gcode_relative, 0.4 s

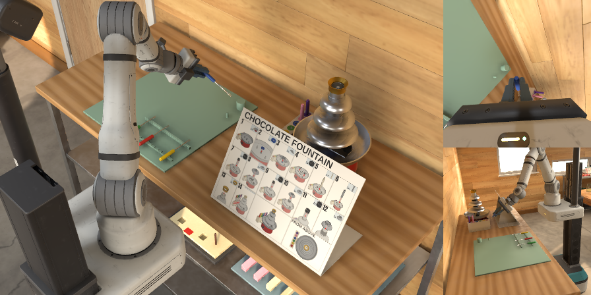R 609 289 218, 79 -13 -60, 53 -36 77, 11. Base. Camera -453 -906 1384, 50 53 -68, 71 -71 -3

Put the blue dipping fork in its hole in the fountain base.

G91 G1 X82.9 Y-76.9 Z0.6 A32.3 B-0.9 C-36.5 S0.0
